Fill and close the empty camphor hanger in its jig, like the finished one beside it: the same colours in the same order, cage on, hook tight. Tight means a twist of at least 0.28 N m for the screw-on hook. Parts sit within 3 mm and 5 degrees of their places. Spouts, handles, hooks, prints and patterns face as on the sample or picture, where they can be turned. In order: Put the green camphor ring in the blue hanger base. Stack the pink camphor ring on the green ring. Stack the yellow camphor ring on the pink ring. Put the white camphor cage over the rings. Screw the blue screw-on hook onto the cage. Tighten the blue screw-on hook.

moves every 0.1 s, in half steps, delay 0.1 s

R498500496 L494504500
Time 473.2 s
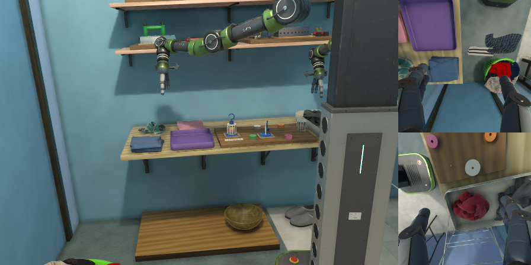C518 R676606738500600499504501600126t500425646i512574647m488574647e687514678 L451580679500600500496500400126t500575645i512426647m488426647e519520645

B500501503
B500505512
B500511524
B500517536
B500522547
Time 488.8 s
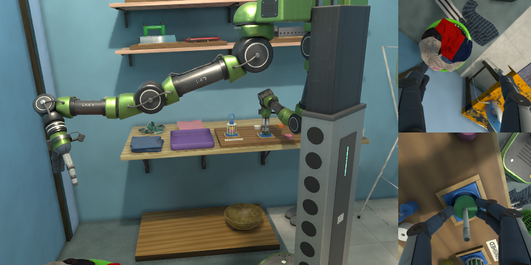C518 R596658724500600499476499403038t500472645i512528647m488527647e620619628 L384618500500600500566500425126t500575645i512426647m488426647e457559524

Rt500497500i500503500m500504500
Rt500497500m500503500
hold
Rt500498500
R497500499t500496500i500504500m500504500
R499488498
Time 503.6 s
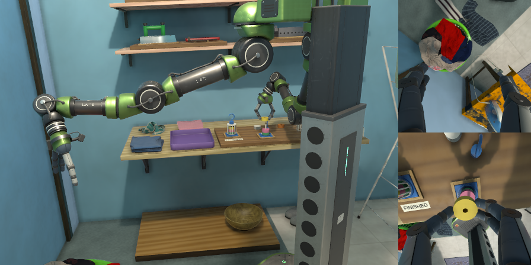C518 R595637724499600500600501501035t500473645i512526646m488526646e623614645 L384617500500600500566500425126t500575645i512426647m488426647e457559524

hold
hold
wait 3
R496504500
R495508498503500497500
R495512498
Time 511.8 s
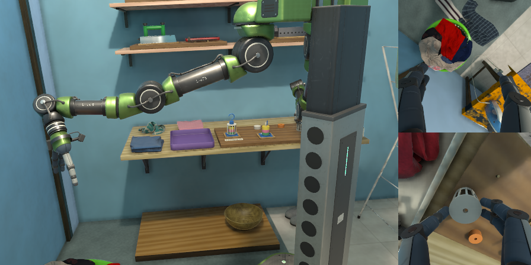C518 R657651748500600500428500431052t500465645i512535647m488535646e633610652 L384618500500600500566500425126t500575645i512426647m488426647e457559524

Rt500499500i500501500m500495500
Rt500502500i500497500m500498500
Rt500507499i500494499m500496499
Rt500512498i500491499m500494499
R496500500m500494499
R493486499t500511498i500490499m500492499
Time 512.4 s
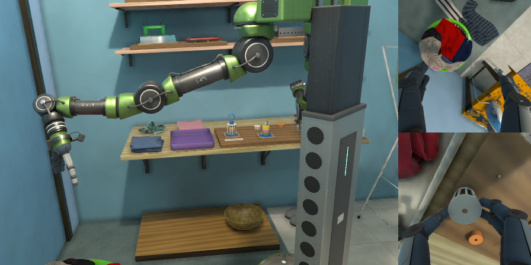C518 R657651748500600500428500431048t500468645i512535646m488532646e633611652 L384617500500600500566500425126t500575645i512426647m488426647e457559524

R488470496i500489498
R467458488
R443452478
R412450464
R389448456
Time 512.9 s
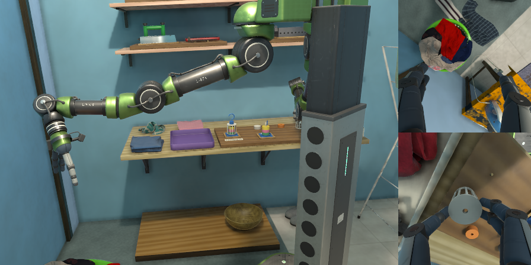C518 R652645746500600500428500431047t500468645i512535647m488531646e631611651 L384617500500600500566500425126t500575645i512426647m488426647e457559524

R376446449
R370446447
R367448444
R367448444
R365448445498502501500
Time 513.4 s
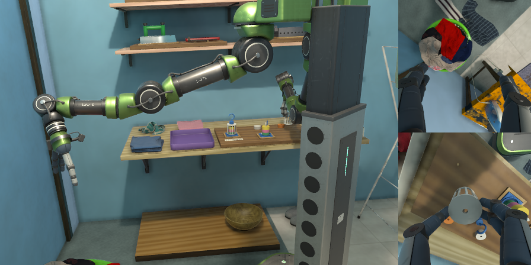C518 R631635738500600500428501431047t500468645i512535647m488531646e624613646 L384618500500600500566500425126t500575645i512426647m488426647e457559524

R368452446
R370464447
R378480450
R399506459
R425528470
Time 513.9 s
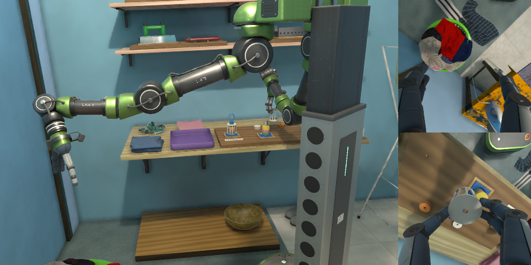C518 R605626728500600500427500431047t500468645i512535647m488531646e615613644 L384618500500600500566500425126t500575645i512426647m488426647e457559524

R453542480
R475544491
R488534496
hold
hold
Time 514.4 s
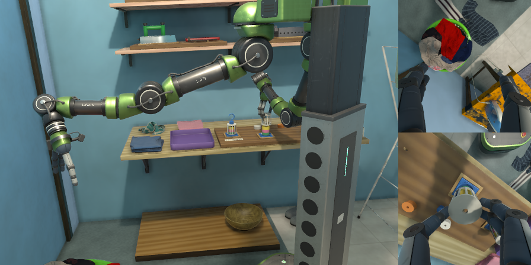C518 R596632724500600500427500431047t500468645i512535647m488531646e613615641 L384617500500600500566500425126t500575645i512426647m488426647e457559524

hold
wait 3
R496504502
R494506502499500503500
R494510502
R496514502
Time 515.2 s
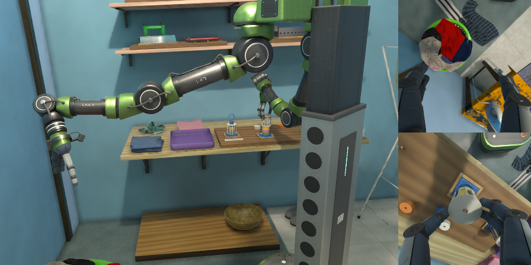C518 R595633724499600499427499431047t500468645i512535647m488531646e613615641 L384618500500600500566500425126t500575645i512426647m488426647e457559524

R496516502
R498518501
R498518501
R497518499
R497518499
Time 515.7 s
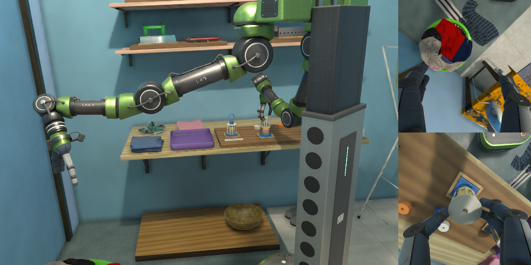C518 R595636724499600499427498431047t500468645i512535647m488531646e614615640 L384618500500600500566500425126t500575645i512426647m488426647e457559524

R496518500
R496518502
R496518502
R498518501
R497518499
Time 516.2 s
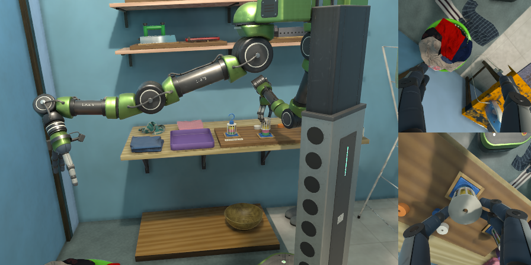C518 R595639724499600499427498431047t500468645i512535647m488531646e614615639 L384618500500600500566500425126t500575645i512426647m488426647e457559524

R497518499
R498518501
R498518501
R498518501
R497518499
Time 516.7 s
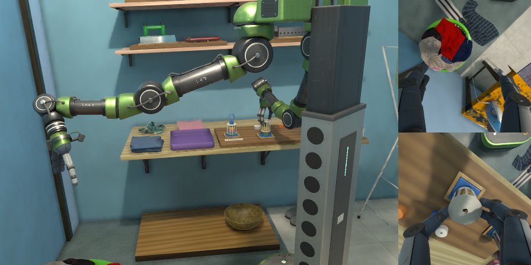C518 R595642724499600499427498431047t500468645i512535647m488531646e615616638 L384618500500600500566500425126t500575645i512426647m488426647e457559524

R497518499
R497518499
R496518502
R498518501
R498518501
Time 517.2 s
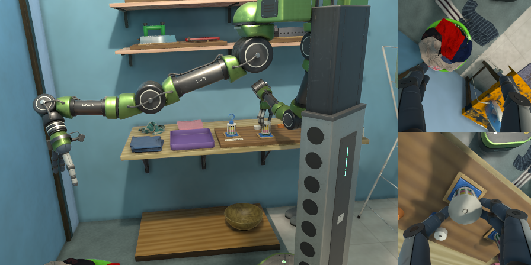C518 R595645724499600499427498431047t500468645i512535647m488531646e615616637 L384618500500600500566500425126t500575645i512426647m488426647e457559524

R497518499
R497518499
R496516500
R496512502
hold
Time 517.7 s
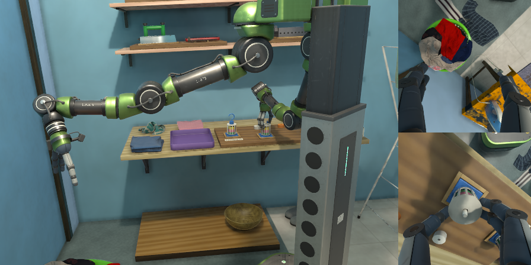C518 R595648724499600499427498431047t500468645i512535647m488531646e615616636 L384618500500600500566500425126t500575645i512426647m488426647e457559524

R498502501
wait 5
Rt500506499i500493499m500497499
Rt500501500i500499500m500499500
Rt500499500i500501500m500501500
Rt500498500i500502500m500502500
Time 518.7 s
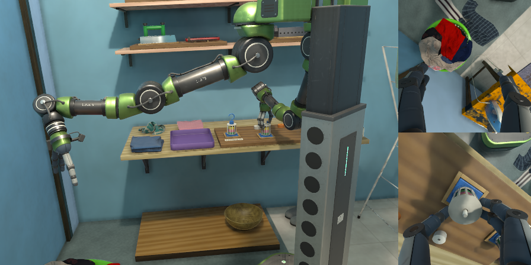C518 R595648724499600499427498431050t500466645i512536647m488532646e615616636 L384618500500600500566500425126t500575645i512426647m488426647e457559524

Rt500497500i500503500m500504500
Rt500493500i500506500m500508500
Rt500491500i500507500m500509500
Ri500503500
Ri500501500
hold
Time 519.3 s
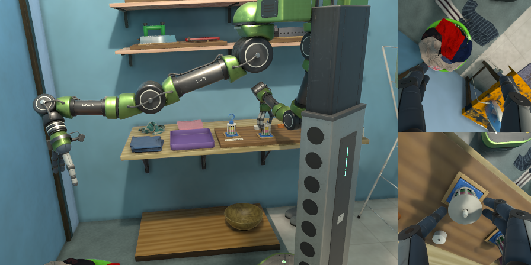C518 R595648724499600499427498431067t500457645i512542647m488542646e615616636 L384618500500600500566500425126t500575645i512426647m488426647e457559524

R498496501
R498482501500502500500
R499468507500504500500
R501458519500510500500
R506458536499518498500
R513464557499528498500
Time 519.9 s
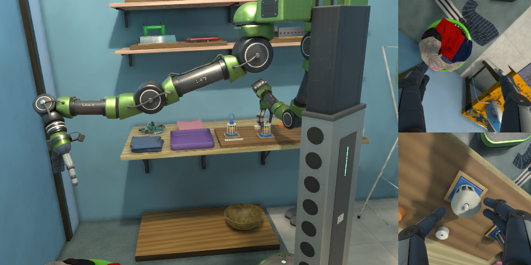C518 R596643725498600499425498433067t500457645i512542647m488542646e615616638 L384618500500600500566500425126t500575645i512426647m488426647e457559524

R518474575499536498500t500507500i500493500m500493500
R521484584499542498500t500512500i500488500m500488500
R521492589501544497500t500512500i500488500m500488500
R523500588501544497500t500502500i500498500m500499500
R521508584502540499500t500505499i500496499m500496499
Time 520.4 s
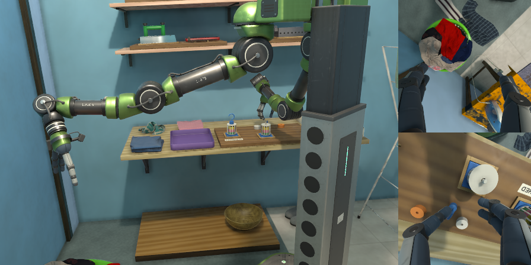C518 R600639742499600499410499457046t500468645i512531647m488531646e611607656 L384617500500600500566500425126t500575645i512426647m488426647e457559524

R518518577502534499500t500500501i500499500m500499500
R514528561502526499500t500504500i500496500m500496500
R508532540502518499500t500500501i500499501m500499501
R504530520t500502500i500498500m500499500
Rt500507499i500495499m500495499
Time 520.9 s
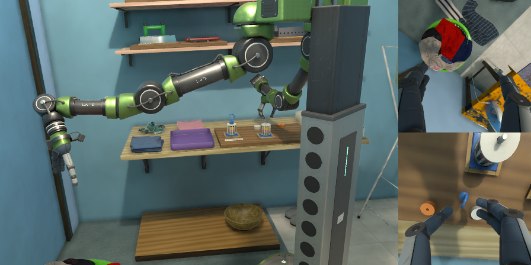C518 R603642753500600500404500473042t500470645i512529647m488529647e610600666 L384618500500600500566500425126t500575645i512426647m488426647e457559524

R499512503500502500500t500502500i500498500m500499500
Rt500499500
Ri500501500
Ri500501500
hold
hold
